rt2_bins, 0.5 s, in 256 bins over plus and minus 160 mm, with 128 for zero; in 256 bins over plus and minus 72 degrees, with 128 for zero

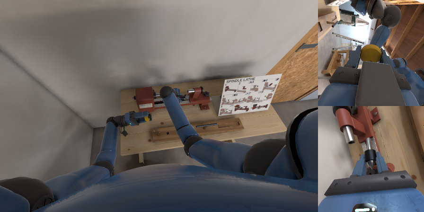R 583 -229 940, 29 -52 -80, -90 13 -41, 31. L 435 6 1028, -7 -97 25, 2 25 97, 57. Base. Camera 98 -10 1718, 50 -7 -86, -14 -99 0

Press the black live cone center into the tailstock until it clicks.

0 163 132 131 104 121 130 254 128 128 128 128 128 128 128 128 128 128
